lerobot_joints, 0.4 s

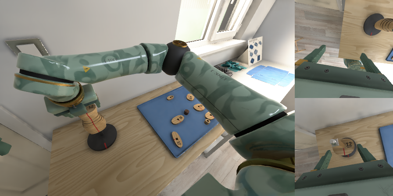R joints 113 6 -87 100 -144 112 52, 519 51 243, 47 4 -88, 8 -100 0, 81. L joints 139 59 -101 122 156 -120 103, 414 256 298, 0 0 -100, 0 -100 0, 110. Torso joints 219. Base. Head -28 42. Camera 194 -39 519, 66 -35 -67, -47 -88 0
{"right_j1.pos": 113.5, "right_j2.pos": 6.2, "right_j3.pos": -87.2, "right_j4.pos": 100.0, "right_j5.pos": -144.3, "right_j6.pos": 111.8, "right_j7.pos": 51.9, "right_grip.pos": 74, "left_j1.pos": 138.7, "left_j2.pos": 59.2, "left_j3.pos": -101.0, "left_j4.pos": 121.7, "left_j5.pos": 156.2, "left_j6.pos": -120.1, "left_j7.pos": 103.3, "left_grip.pos": 100, "t1.pos": 219.3, "forward.pos": 0.0, "left.pos": 0.0, "turn_left.pos": 0.0, "pan.pos": -28.1, "tilt.pos": 41.9}

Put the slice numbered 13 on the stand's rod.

{"right_j1.pos": 114.6, "right_j2.pos": 18.4, "right_j3.pos": -81.1, "right_j4.pos": 112.5, "right_j5.pos": -129.3, "right_j6.pos": 117.7, "right_j7.pos": 43.2, "right_grip.pos": 61, "left_j1.pos": 138.6, "left_j2.pos": 59.1, "left_j3.pos": -101.0, "left_j4.pos": 121.6, "left_j5.pos": 156.2, "left_j6.pos": -120.0, "left_j7.pos": 103.3, "left_grip.pos": 100, "t1.pos": 219.3, "forward.pos": 0.0, "left.pos": 0.0, "turn_left.pos": 0.0, "pan.pos": -28.0, "tilt.pos": 41.9}
